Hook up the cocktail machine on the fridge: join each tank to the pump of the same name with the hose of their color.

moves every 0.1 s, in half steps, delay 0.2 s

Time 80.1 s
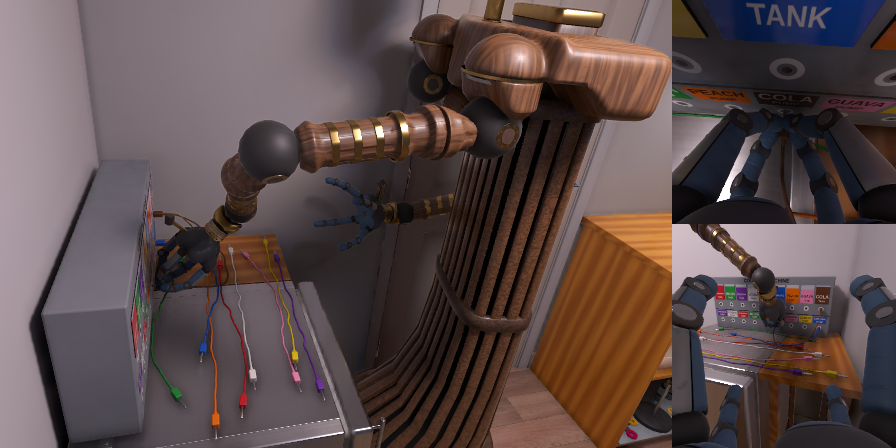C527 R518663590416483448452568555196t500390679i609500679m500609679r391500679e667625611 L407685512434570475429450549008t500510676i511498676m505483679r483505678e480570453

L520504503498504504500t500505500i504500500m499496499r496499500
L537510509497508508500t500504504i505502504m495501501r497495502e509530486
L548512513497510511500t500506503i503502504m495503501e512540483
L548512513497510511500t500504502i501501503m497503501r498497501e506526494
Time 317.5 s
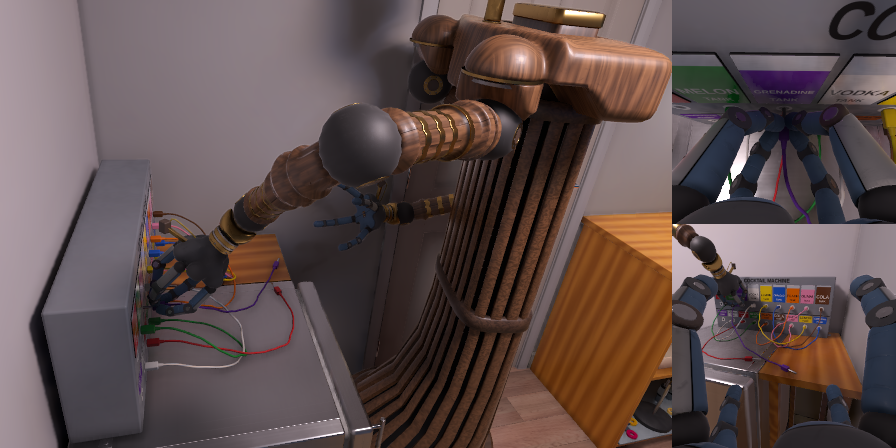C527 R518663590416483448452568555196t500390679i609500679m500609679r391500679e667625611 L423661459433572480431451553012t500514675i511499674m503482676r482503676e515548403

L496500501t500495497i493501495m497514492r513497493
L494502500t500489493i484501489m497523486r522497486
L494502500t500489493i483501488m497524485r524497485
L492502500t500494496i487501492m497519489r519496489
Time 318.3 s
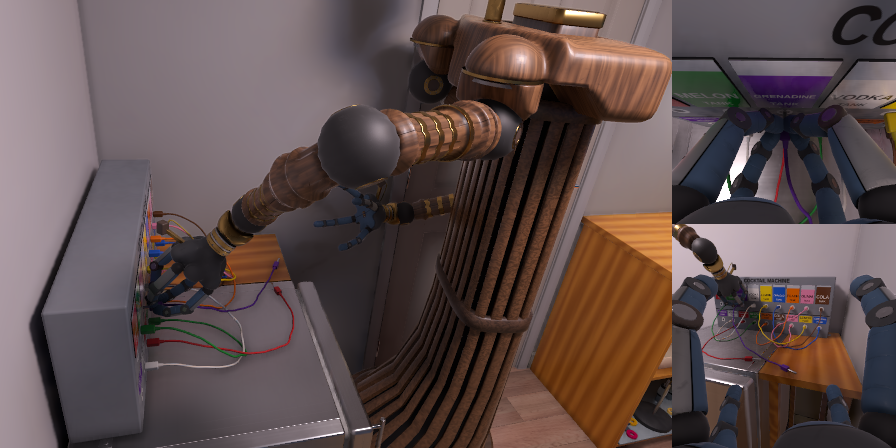C527 R518663590416483448452568555196t500390679i609500679m500609679r391500679e667625611 L422661458433571480431450553006t500510673i510499672m503484676r484505675e514548403

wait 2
L496500501t500494496i489501493m498516490r516496491
L496498501t500498499i497500498m499505497r505499498
L497498503t500501500i501500500m500499500r499500500
L503498503
L518504508497500506500t500501500r499500500
L539512512497502511500t500507505i508502506m496495502r494495503
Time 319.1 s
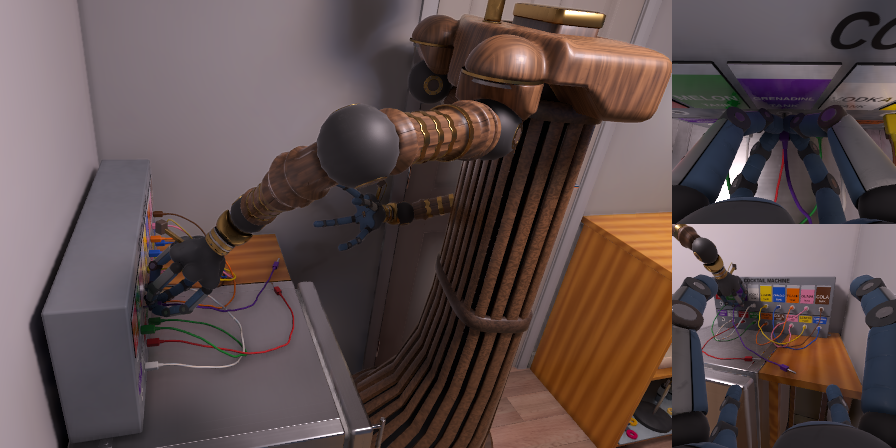C527 R518663590416483448452568555196t500390679i609500679m500609679r391500679e667625611 L422661459433571480431450553008t500510673i511498672m503483676r483505675e514548404

L551512515498502513500t500510505i509502506
L552512517497502511500t500505503i505500503m497499501r498495502
L534508512
L513500507i500500499
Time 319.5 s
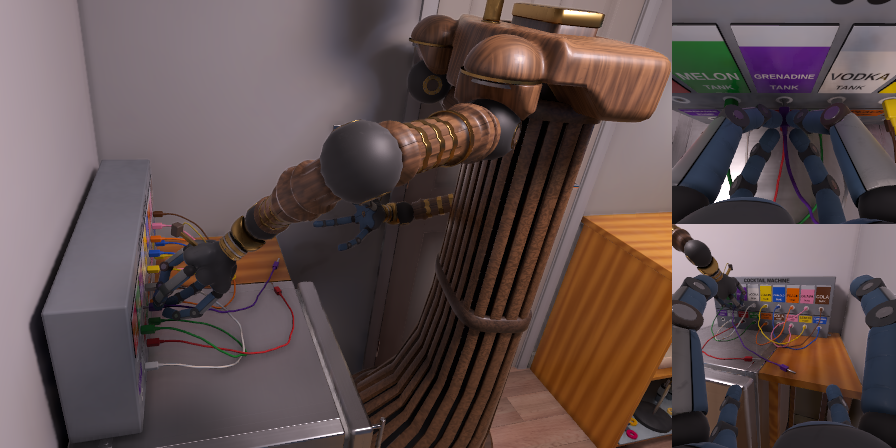C527 R518663590416483448452568555196t500390679i609500679m500609679r391500679e667625611 L426662460429567479434448555018t500518677i516500676m501480677r479503677e517553401

L503498503t500499500m500502500
Lt500496500i498500501m500502501r503500500
L501498501m500503501r503500501
Lt500496501m500503501r504500501
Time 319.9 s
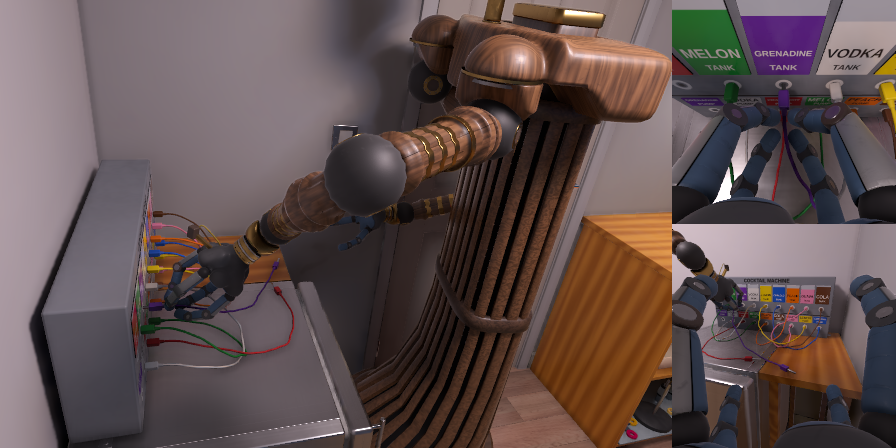C527 R518663590416483448452568555196t500390679i609500679m500609679r391500679e667625611 L432664462426564479437446555020t500520678i519500677m500480678r479500678e518556400

Li496500500m500504500r504500500
L499498501t500499499i498500499m500502499r502500499
L490498498t500498498i496500498m500504498r504500498
L483496497t500499500i501500500m500501500r501500500
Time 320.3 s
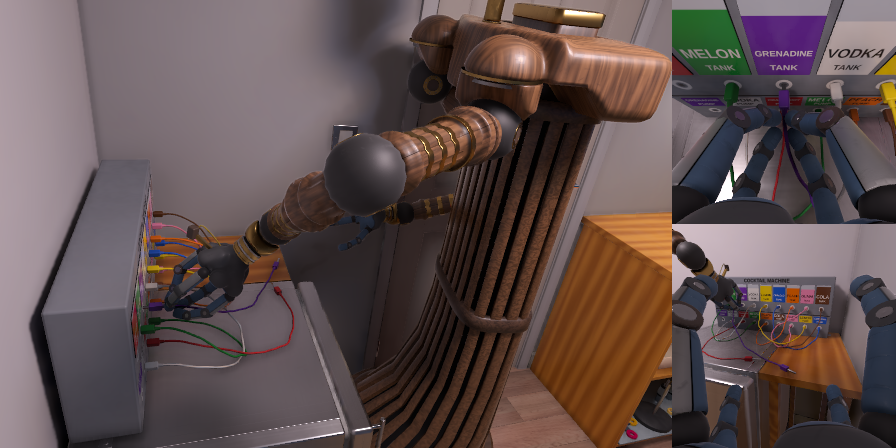C527 R518663590416483448452568555196t500390679i609500679m500609679r391500679e667625611 L432664461426564479437446555012t500515679i517500679m500483679r482500679e518556400

L482496495t500498500i499500500m500502499r502500499
L480496494
L473498492
L468498489t500504502
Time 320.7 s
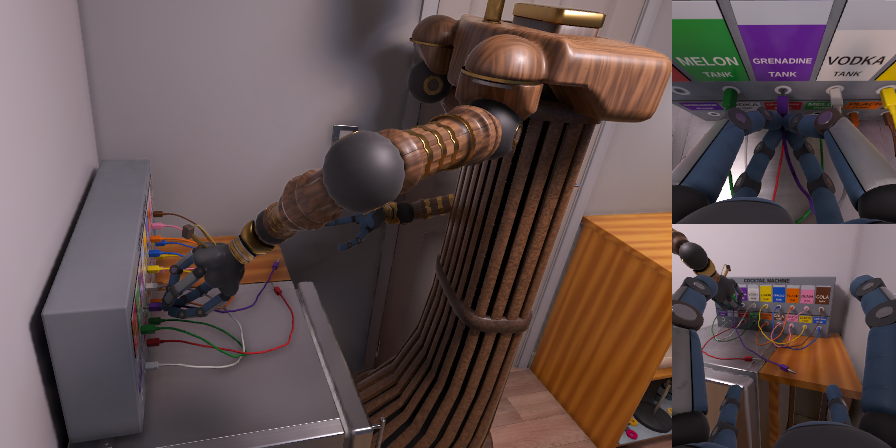C527 R518663590416483448452568555196t500390679i609500679m500609679r391500679e667625611 L429663461427565479437446556005t500510676i514498677m500485678r485500678e517556401

L464498488
L466500488
hold
hold
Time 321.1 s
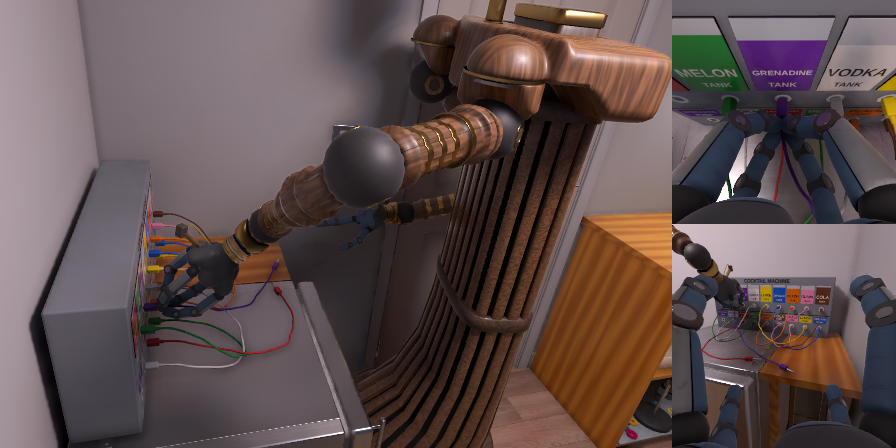C527 R518663590416483448452568555196t500390679i609500679m500609679r391500679e667625611 L426663460427565479437446555003t500507674i512495676m499484678r485499677e516555402

hold
L502502496i502504502
L521504502t500508504i504504502m501500499r498501500
L528502506t500513504i509504502m501495500r493501501
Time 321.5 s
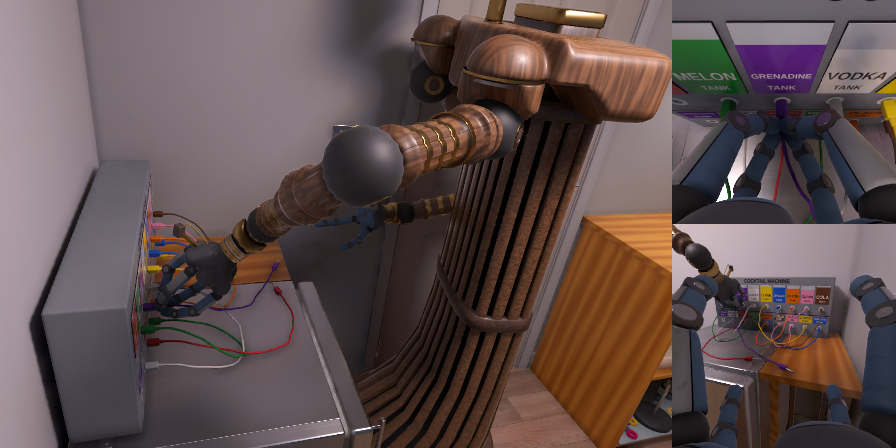C527 R518663590416483448452568555196t500390679i609500679m500609679r391500679e667625611 L426663460427565479436446555003t500507674i512494676m499484678r485499677e516554402

L528496509t500514502i512502501m500489501r489500501
L527488511500504500500i511502501m500489501r490500501
L527482511500512500500t500506500m500493501
L531478518500520500500
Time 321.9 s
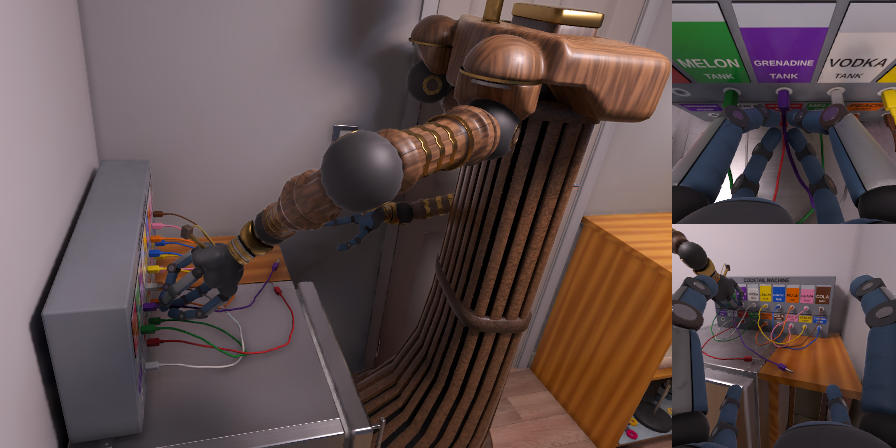C527 R517663590416483448452568556196t500390679i609500679m500609679r391500679e667625611 L430663461427565479437446555021t500521679i520499678m500480678r479500678e517555400

L539474526500526500500
L543478539500532500500
L543484548499536499500
L538492558500536497500
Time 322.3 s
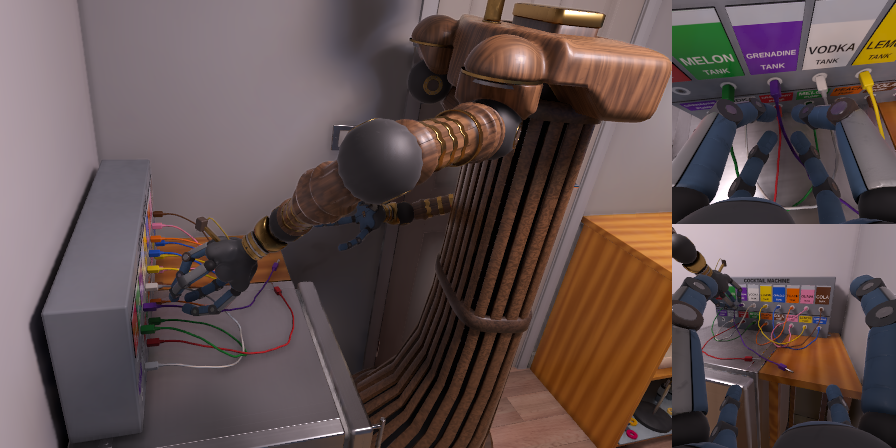C527 R518663590416483448452568555196t500390679i609500679m500609679r391500679e667625611 L435659464425564487443446562033t500527679i526500679m500474679r473500678e522549397

L534498562501536499500
L532504563501538499500
L531504562501538499500
L528506562499536499500
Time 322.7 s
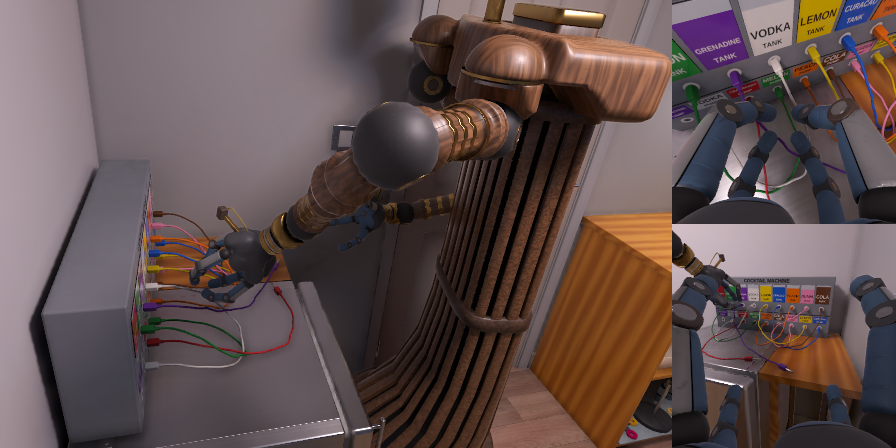C527 R518663590416483448452568555196t500390679i609500679m500609679r391500679e667625611 L445657477425565510464447576033t500527679i527500679m500474679r473500678e526544396

L525508564499536499500
L525510567501538499500e488506508
L525510564501538499500e488506508
L524510563499536499500e481504512
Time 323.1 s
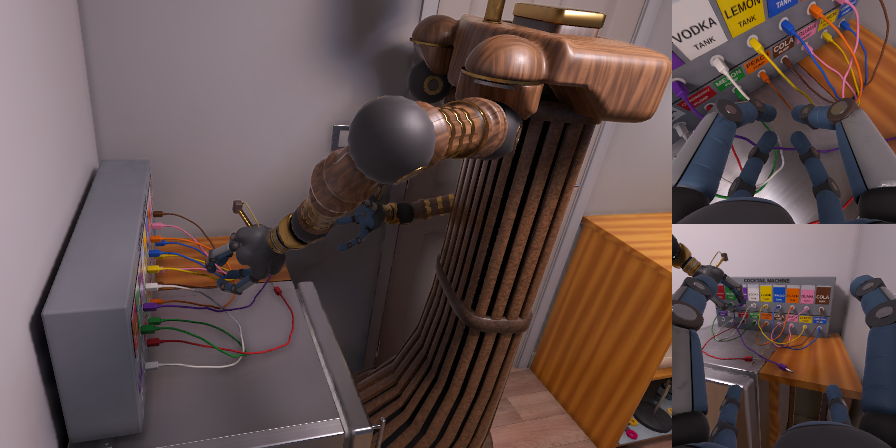C527 R518663590416483448452568555196t500390679i609500679m500609679r391500679e667625611 L451659490430566527483448583033t500527679i527500679m500474679r473500678e524543398

L522510564499536499500e474504519
L522512564500536497500e470502523
L522512564500536497500e468502525
L520512564500536500500e464504529
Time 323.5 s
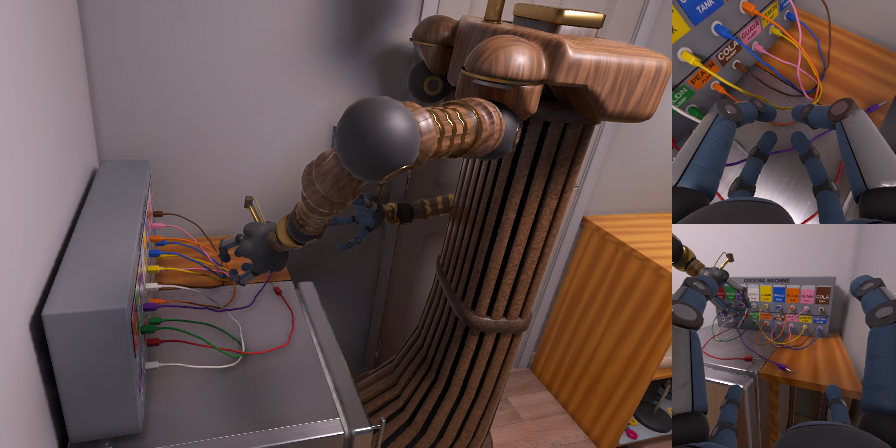C527 R518663590416483448452568555196t500390679i609500679m500609679r391500679e667625611 L456661505441567545507448585033t500527679i527500679m500474679r473500678e519544400

L521514566500536500500t500503500i503500500m500497500r497500500e461506532
L522514564499536499500t500509500i509500500m500491500r491500500e461510534
L522514564499536499500t500513500i514500500m500486500r487500500
L520514564499536499500
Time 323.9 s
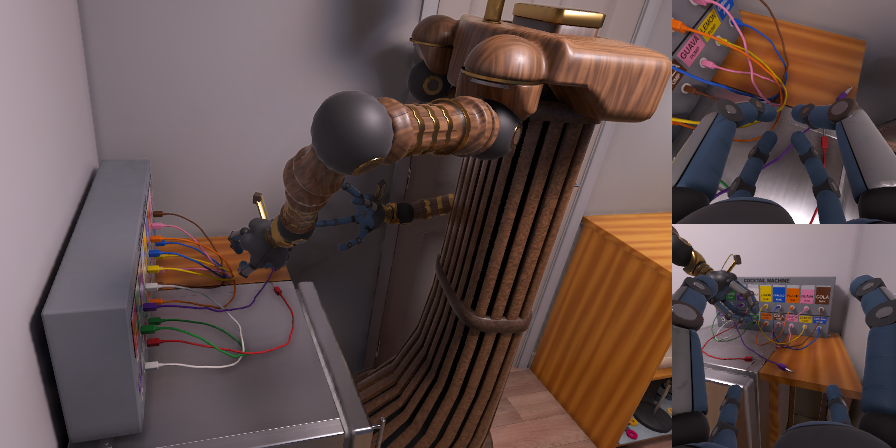C527 R518663590416483448452568555196t500390679i609500679m500609679r391500679e667625611 L462665521458567561532448579035t500527679i527500679m500473679r473500678e511545407

L519516567499536499500
L519518567499536499500t500502500
L520518564499536499500
L518520563500536500500
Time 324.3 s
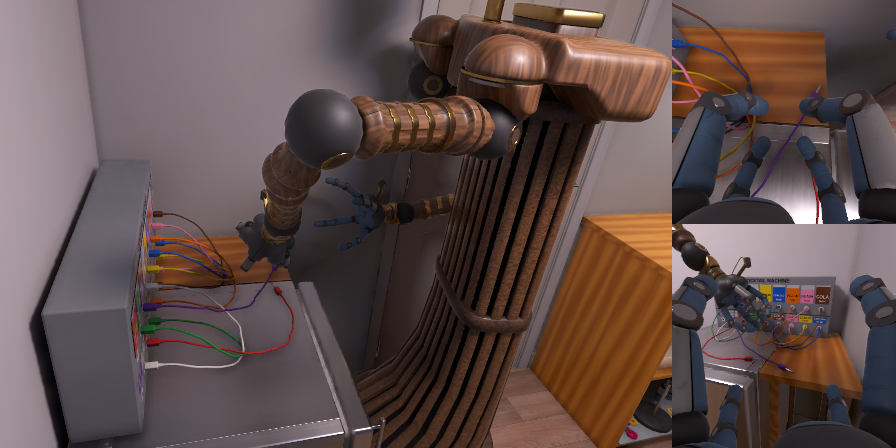C527 R518663590416483448452568555196t500390679i609500679m500609679r391500679e667625611 L467669536477568569553449568060t500540679i540500679m500460679r461500678e501547416

L517524561500536500500
L516528554497532500500
L512528544497528500500
L508524531500522500500
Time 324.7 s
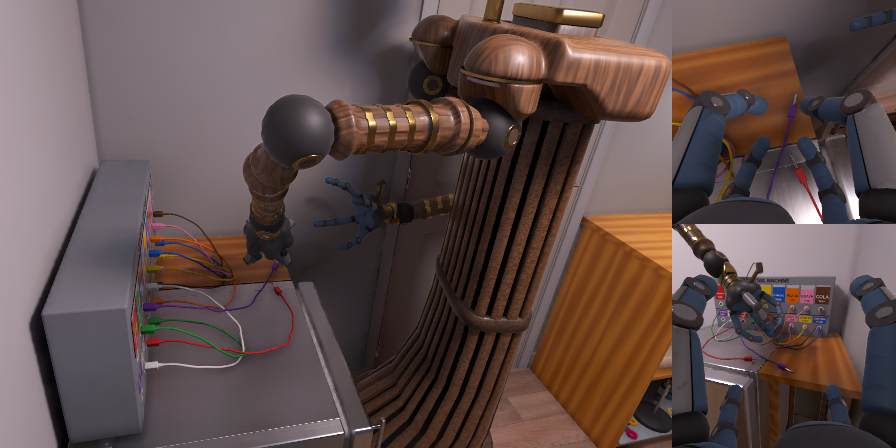C527 R518663590416483448452568555196t500390679i609500679m500609679r391500679e667625611 L472674550498569573569449551062t500541679i541500679m500459679r460500678e492553427

L505518517500514500500
L504508507
hold
hold
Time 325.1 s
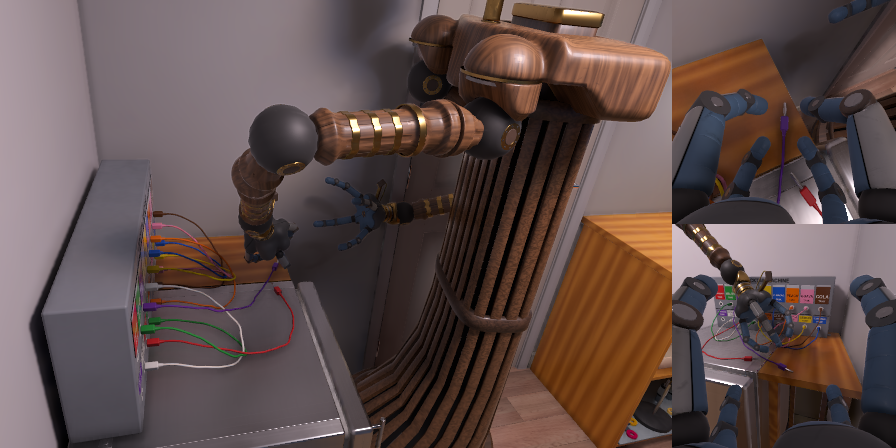C527 R518663590416483448452568555196t500390679i609500679m500609679r391500679e667625611 L474680557511569571577449538062t500541679i541500679m500459679r460500678e487559435

hold
hold
L501500499
hold
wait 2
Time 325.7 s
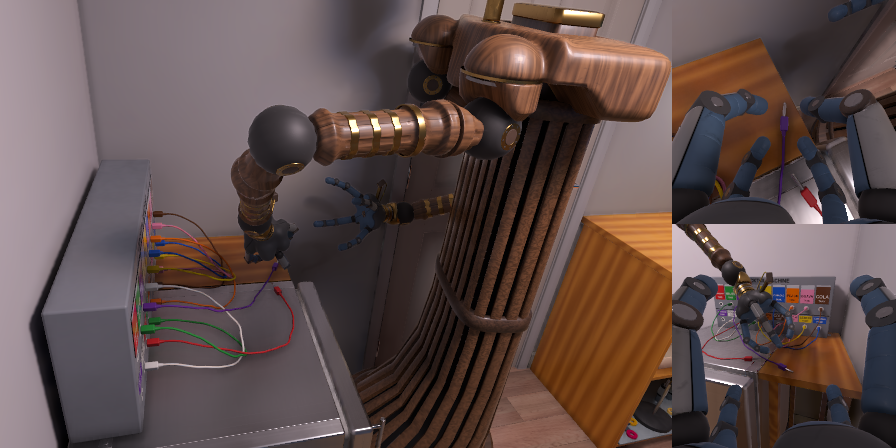C527 R518663590416483448452568555196t500390679i609500679m500609679r391500679e667625611 L474680557510570571577449538062t500541679i541500679m500459679r460500678e487559436

L504506513t500495500i495500500m500506500r505500500
L506516527t500489500i489500500m500511500r510500500
L508528531t500497499i496500499m500504499r504500499
L508538528500502500500t500499500i499500500m500502500r501500500
L505542517t500497500i496500500m500503500r503500500
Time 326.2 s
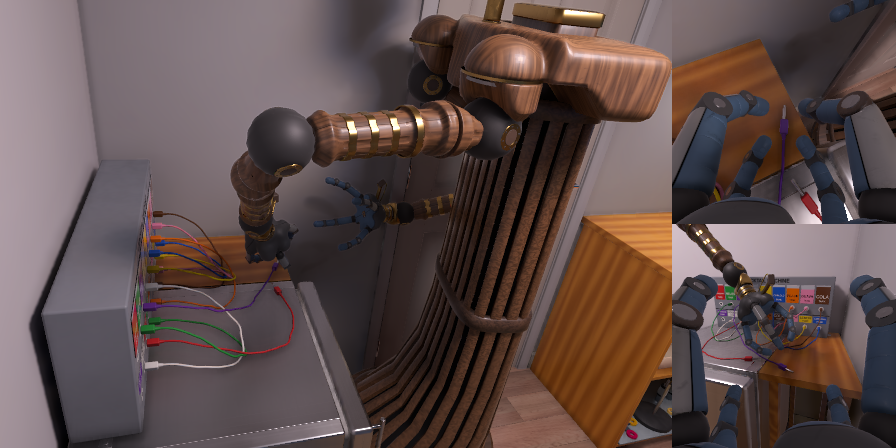C527 R518663590416483448452568555196t500390679i609500679m500609679r391500679e667625611 L474682560511569571577449538052t500536679i537500679m500464679r464500679e486560438

L504540507t500497499i496500499m500504499r503500499
L503530500t500499500i499500500m500502500r501500500
L503520500t500496500i496500500m500504500r505500500
L501514499t500490501i491500501m500509501r510500501
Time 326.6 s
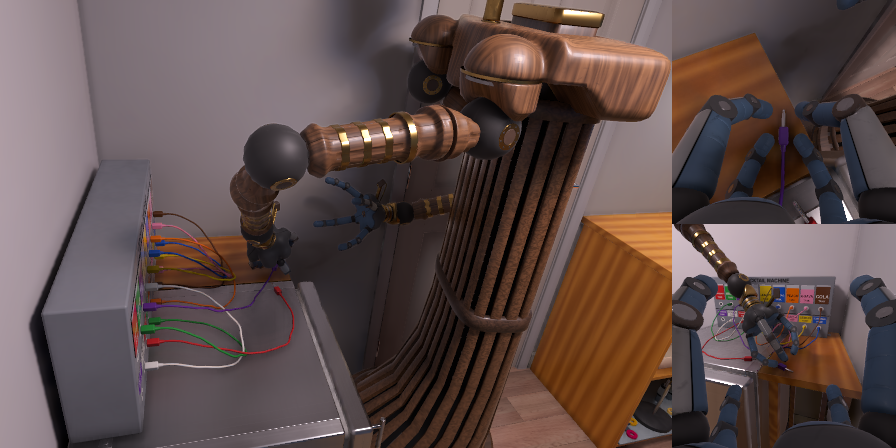C527 R518663590416483448452568555196t500390679i609500679m500609679r391500679e667625611 L475691564512569571577449537044t500532678i532500678m500468679r468500678e484569442

L500510497t500489500i489500500m500512500r511500500
L502506496t500488500i488500500m500512500r512500500
L502504496t500498499i497500498m500503498r503500499
Lt500498498i495500497m499505496r505499497
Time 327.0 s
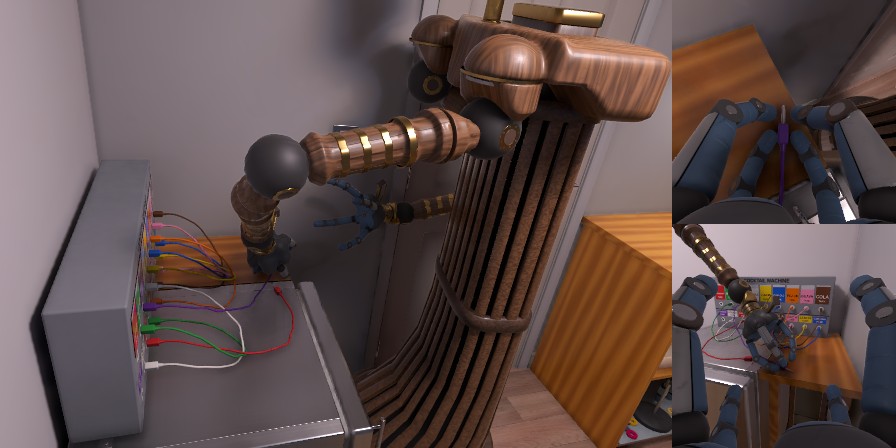C527 R518663590416483448452568555196t500390679i609500679m500609679r391500679e667625611 L475695564511569571577449538031t500525679i527500679m500474679r474500679e485573442

L501502499t500497497i493500495m498509494r508498494
Lt500496497
Lr507498496
L501490499i499500499
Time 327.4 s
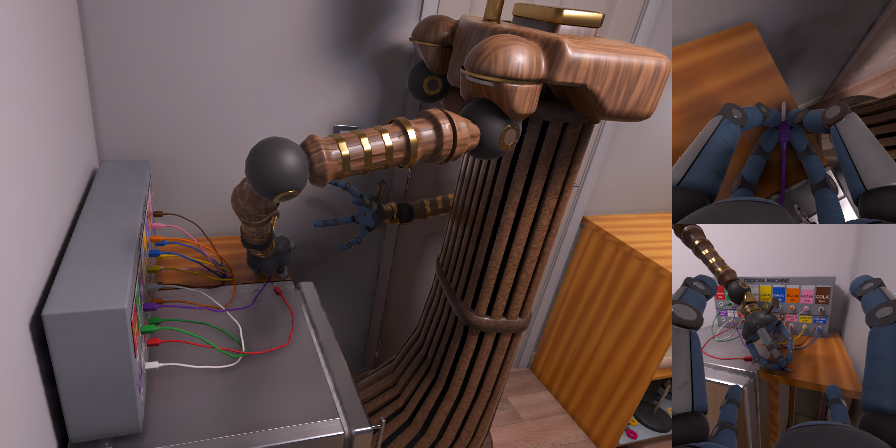C527 R518663590416483448452568555196t500390679i609500679m500609679r391500679e667625611 L475696563511569571577449538017t500518677i517500676m502481677r481502677e485573441

L501482499
L502472496e497474500
L502464493
L499458490
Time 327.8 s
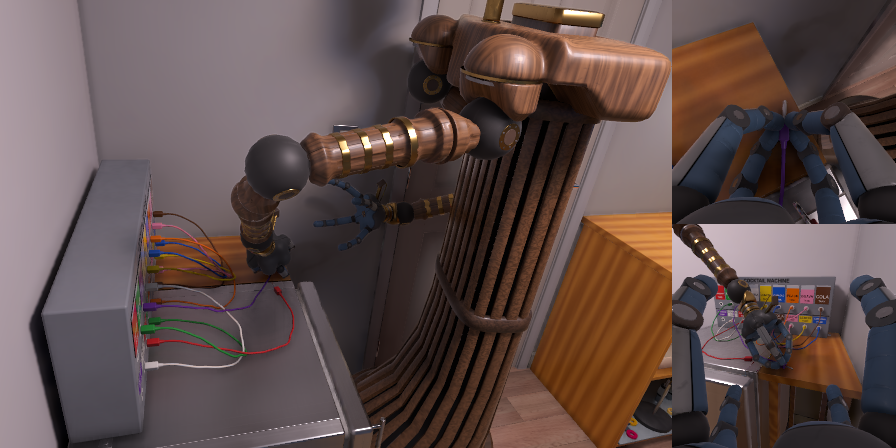C527 R518663590416483448452568555196t500390679i609500679m500609679r391500679e667625611 L475695563511569571577449538013t500515675i513500674m503483677r482503676e485572441

L499456490
L502464493
L502476496
hold
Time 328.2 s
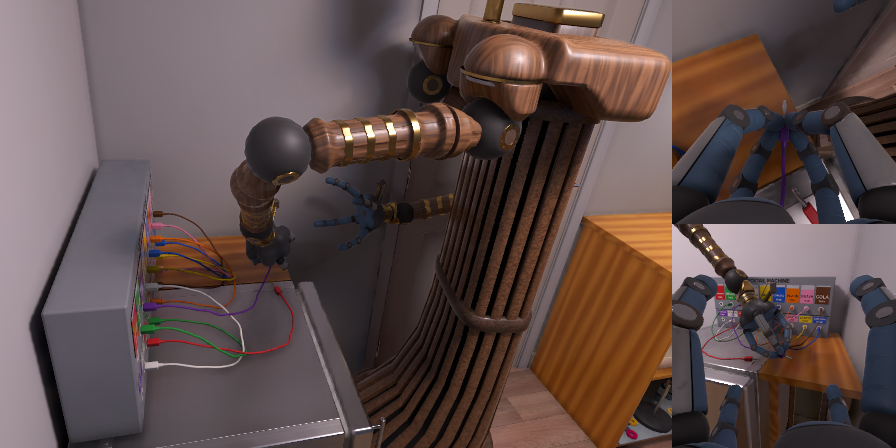C527 R518663590416483448452568555196t500390679i609500679m500609679r391500679e667625611 L474686561511570571577449538013t500515675i513500674m503483677r482503676e485563439

hold
hold
hold
L503498500
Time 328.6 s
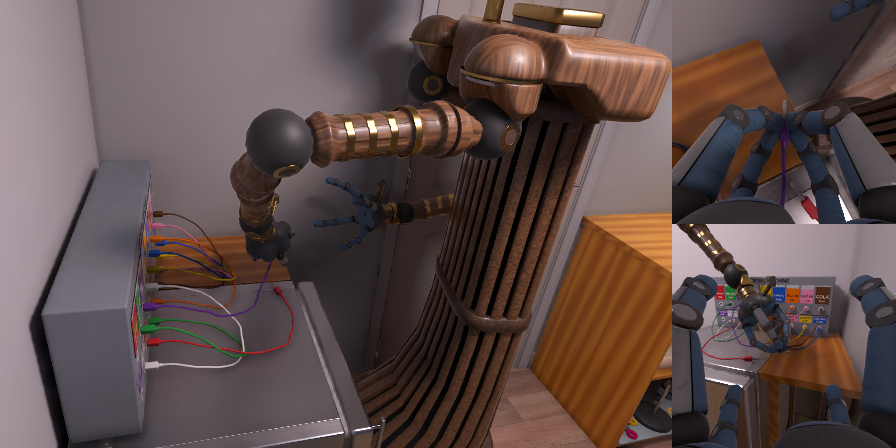C527 R518663590416483448452568555196t500390679i609500679m500609679r391500679e667625611 L474683560511569571577449538013t500515675i513500674m503483677r482503676e486561438

hold
L501494499500498500500
L504482493500494500500
L510466485499488501500
L516448468499478501500
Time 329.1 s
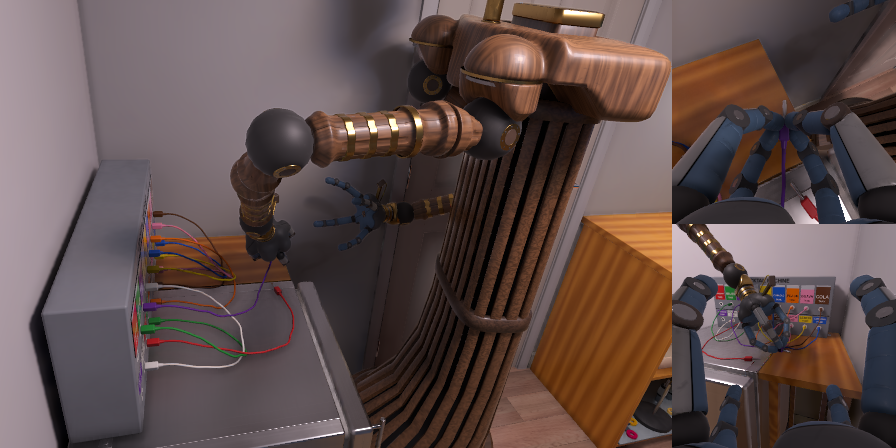C527 R518663590416483448452568555196t500390679i609500679m500609679r391500679e667625611 L474682560510569571577449539013t500515675i513500674m503483677r482503676e486561438

L520434451500472500500
L523430437500468500500
L523432426500466500500
L522438416500464500500
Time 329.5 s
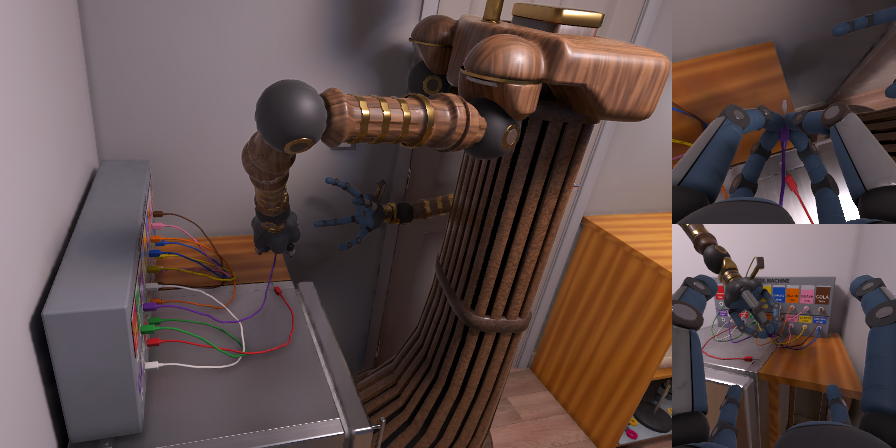C527 R518663590416483448452568555196t500390679i609500679m500609679r391500679e667625611 L477670551497570571569450552013t500515675i513500674m503483677r482503676e490548431

L519446410500464500500e580452424
L517454407500466500500
L514460404500466500500
L510468403500464500500
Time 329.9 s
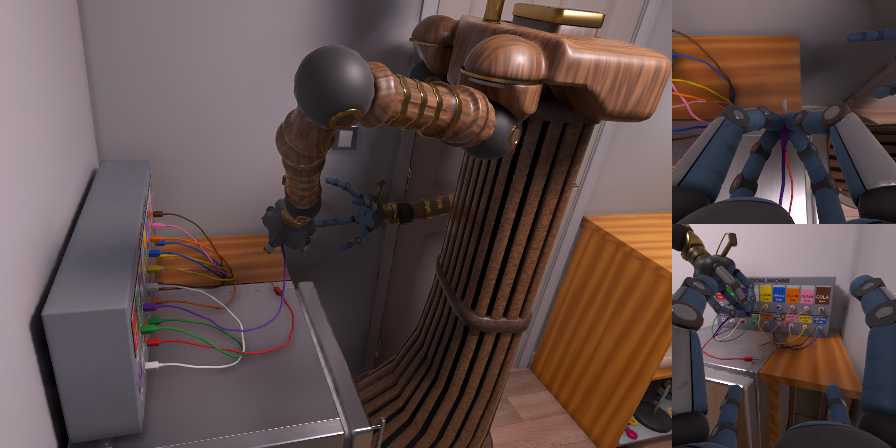C527 R518663590416483448452568555196t500390679i609500679m500609679r391500679e667625611 L480658534480570568554450568013t500515675i513500674m503483677r482503676e505532416

L507474403500464500500
L501480402499464499500
L497486401499464499500
L493492399500464500500e598500449
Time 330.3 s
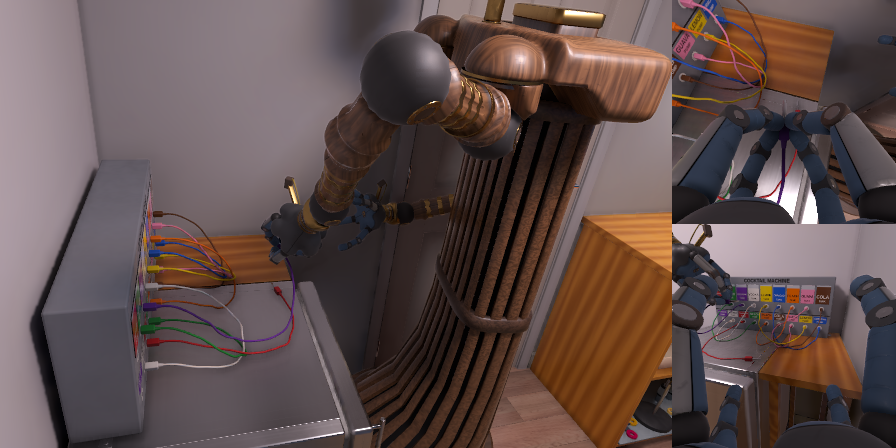C527 R518663590416483448452568555196t500390679i609500679m500609679r391500679e667626611 L482650509460571558530450581013t500515675i513500674m503483677r482503676e526524401

L488498401500464500500e598512449
L483502401500464500500e583512463
L478508402497464500500e574518468
L473514405497464500500e560522473
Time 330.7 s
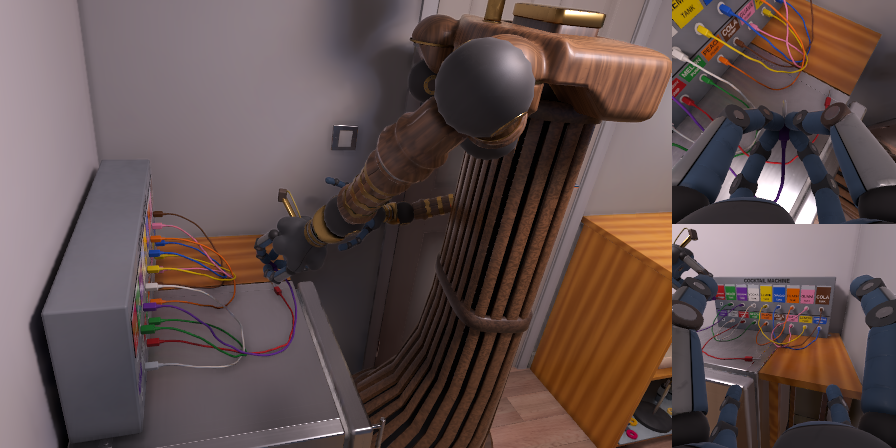C527 R518663590416483448452568555196t500390679i609500679m500609679r391500679e667625611 L479649485446571545506450586013t500515675i513500674m503483677r482504676e547523391

L468518409499464499500e543524481
L464522410499464499500e524524488
L460528414499464501500e507526490
L455532418499464501500e493532493
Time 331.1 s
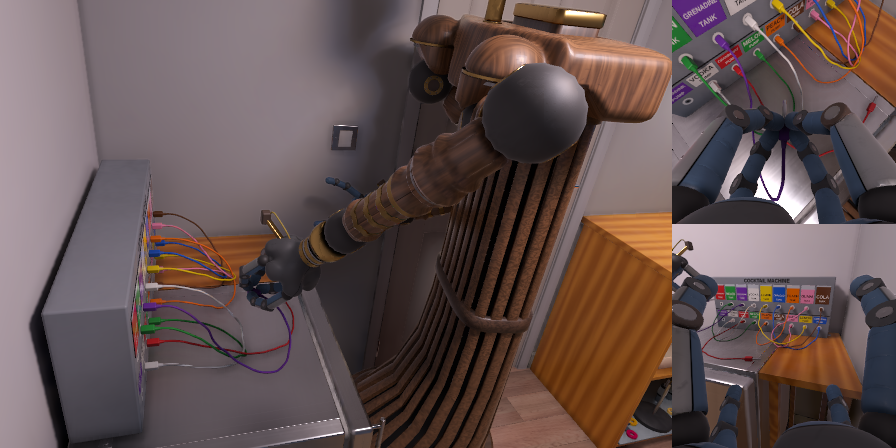C527 R518663590416483448452568555196t500390679i609500679m500609679r391500679e667626611 L472652463437572529482450585013t500515675i513500674m503483677r482504676e560528385

L451538420499462499500e483538494
L447544426499462499500e473548495
L444548435497464500500e465556498
L442554439497464500500
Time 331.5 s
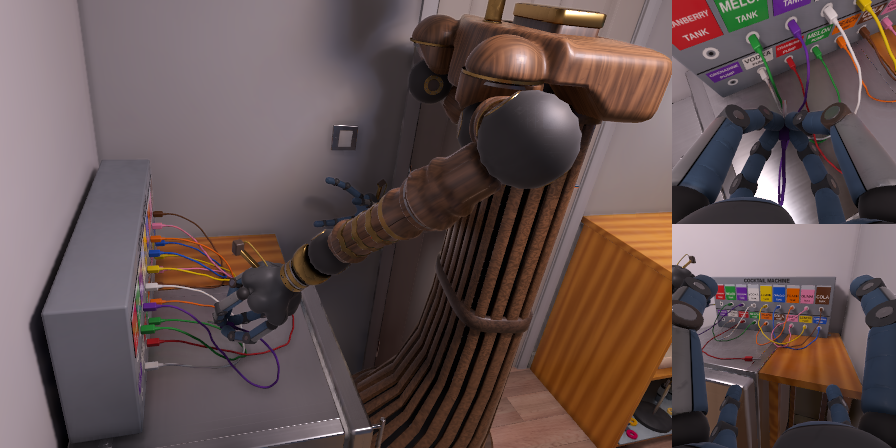C527 R518663590416483448452568555196t500390679i609500679m500609679r391500679e667625611 L461661443432572510459451577013t500515675i513500674m503483677r482504676e560535383

L442560448499464499500
L447562462499466499500
L457560475499470499500
L473548487499478501500e470562506
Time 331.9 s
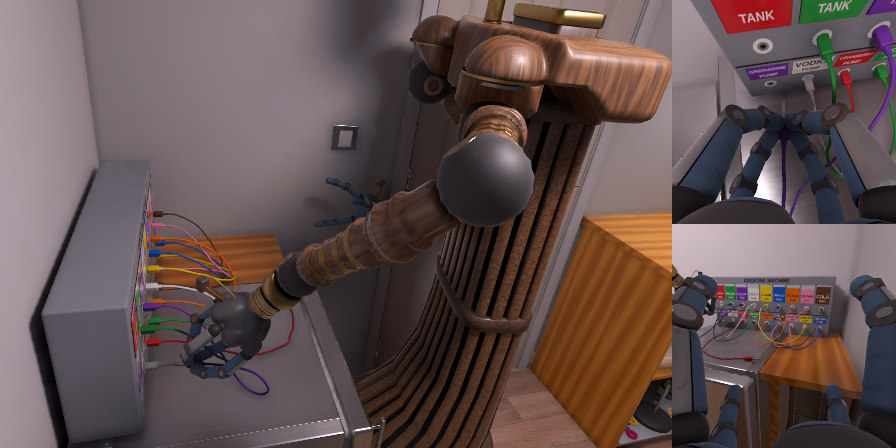C527 R518663590416483448452568556196t500390679i609500679m500609679r391500679e667626611 L448674429432573491439451563013t500515675i513500674m503483677r482504676e551548384

L489532497499486501500e496560501
L497514503e504538499
hold
hold
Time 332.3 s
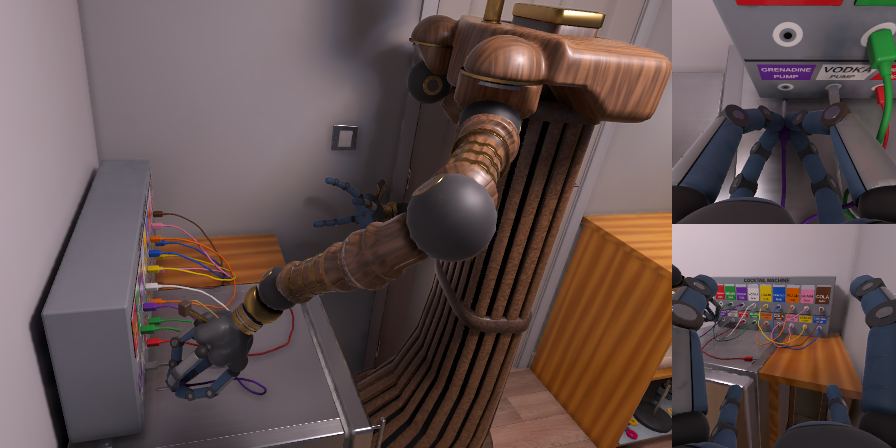C527 R518663590416483448452568555196t500390679i609500679m500609679r391500679e667626611 L443684426434573481431451553013t500515675i513500674m503483677r482504676e545562385

hold
hold
hold
hold
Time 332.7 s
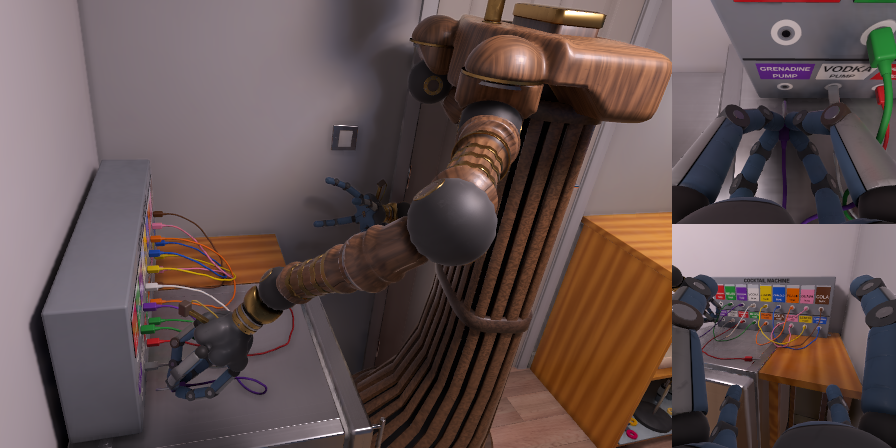C527 R518663590416483448452568555196t500390679i609500679m500609679r391500679e667626611 L442683426434573481431451553013t500515675i513500674m503483677r482504676e545563385

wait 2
L499496501499500499500
L487494498500498492500
L476492495503498486500e467466515
L475492497503500489500e477482511
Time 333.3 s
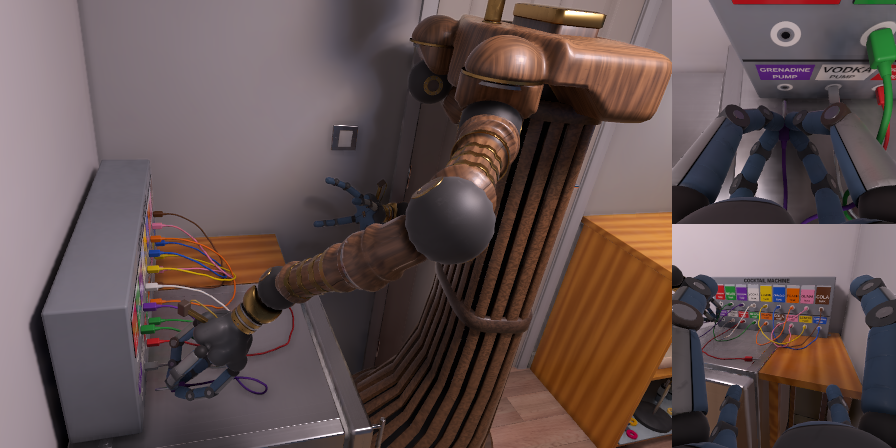C527 R518663590416483448452568555196t500390679i609500679m500609679r391500679e667626611 L442683426434573481431452554013t500515675i513500674m503483677r482504676e544563385

L480498497e489502505
L487504498e500514500
L493506498500500503500
L494508500497500508500
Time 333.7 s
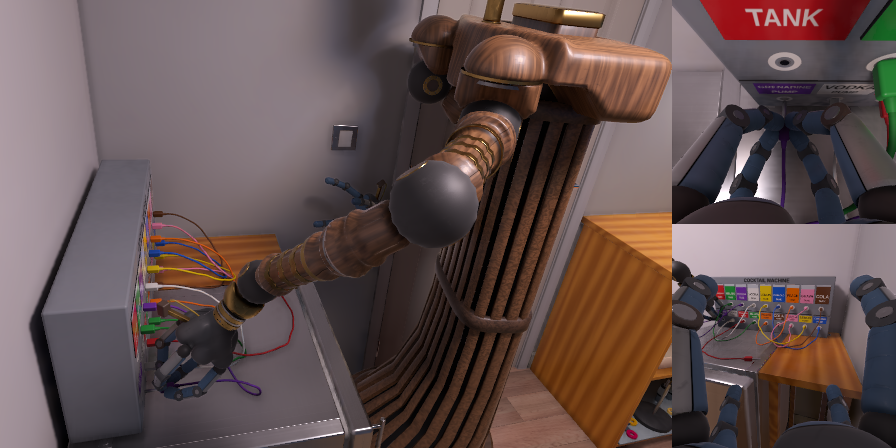C527 R518663590416483448452568555196t500390679i609500679m500609679r391500679e667626611 L436683424440578482427456552013t500515675i513500674m503483677r482504676e539559388

L492502500495500515500
L492500500495500515500
L496498498497498511500
L499498501
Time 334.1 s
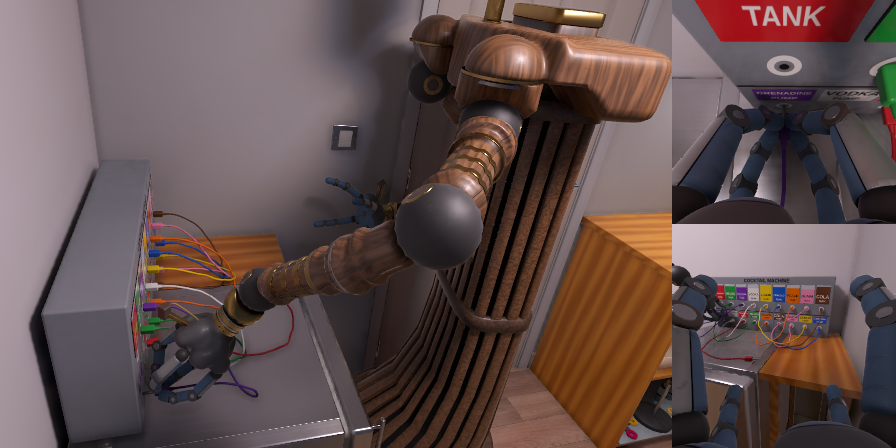C527 R518663590416483448452568555196t500390679i609500679m500609679r391500679e667625611 L434685424435573480430452553013t500515675i513500674m503483677r482504676e542566387

hold
L499498501499500501500
hold
hold
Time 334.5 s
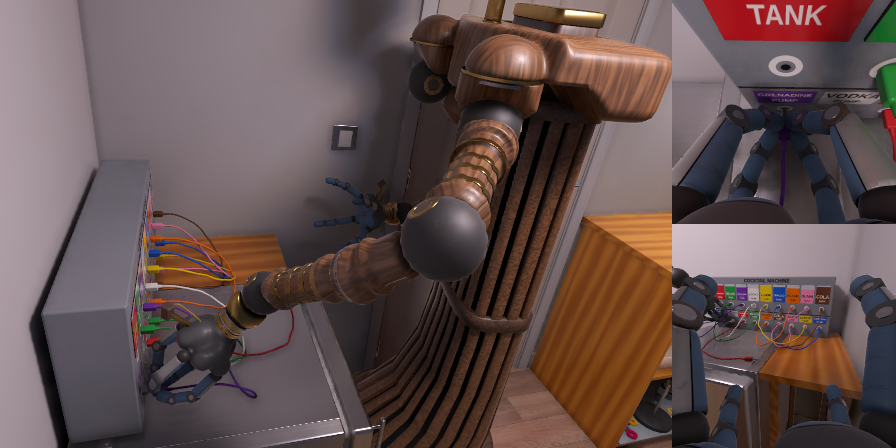C527 R518663590416483448452568555196t500390679i609500679m500609679r391500679e667625611 L434685423432571479431450553013t500515675i513500674m503483677r482504676e544570386

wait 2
L500500500t500496498i494500497m497512493r512496494
L497502500t500490494i485500490m497521486r521496487
L493502498t500489493i484500489m497523484r523496485
L493500498t500493496i488500492m496519487r518496488
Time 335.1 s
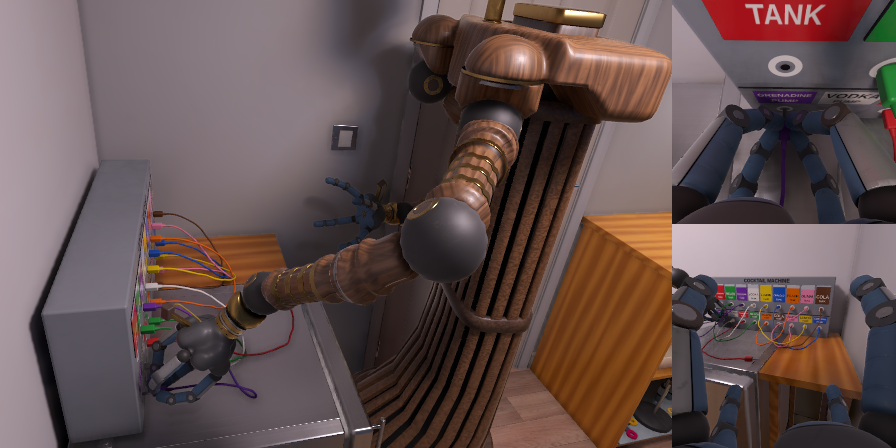C527 R518663590416483448452568555196t500390679i609500679m500609679r391500679e667625611 L434685423432571479432450553012t500514674i512500673m503483676r483504676e544570386

L490500498t500495497i489500493m496518489r517495490
L489500497t500493495i485500490m496522486r521495487
hold
L494498500
